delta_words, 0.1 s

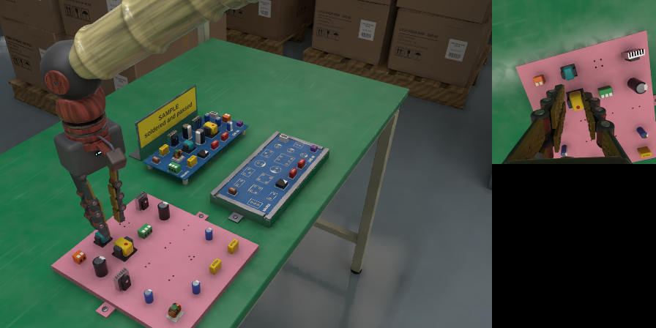R -233 570 608, 2 100 0, 70 -2 71, 26. Camera 659, 1 60 80, 100 -1 0

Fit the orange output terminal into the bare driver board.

R left 17 down 3 near 9 ccw 4 tipleft 1
